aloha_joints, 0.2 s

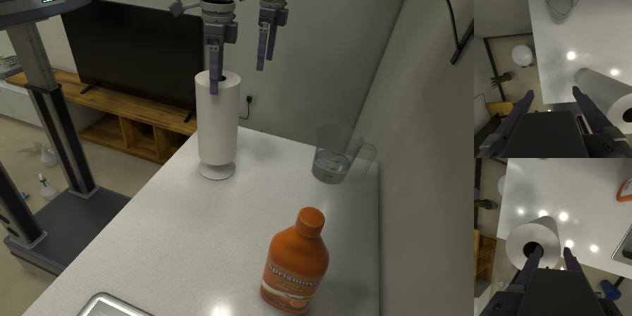R joints -11 138 163 0 -90 -3, 738 -35 1199, 0 0 -100, 24 -97 0, 44. L joints 0 146 197 0 -90 0, 794 170 1199, 0 0 -100, 0 -100 0, 80. Torso joints 948. Camera 990 -594 1479, -25 74 -63, 93 36 6
[0.000, 0.146, 0.197, 0.000, -1.572, 0.000, 1.00, -0.193, 0.138, 0.163, 0.001, -1.573, -0.050, 0.55, 0.948]

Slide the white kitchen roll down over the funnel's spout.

[0.000, 0.146, 0.197, 0.000, -1.572, 0.000, 1.00, -0.194, 0.138, 0.163, 0.002, -1.573, -0.050, 0.55, 0.957]
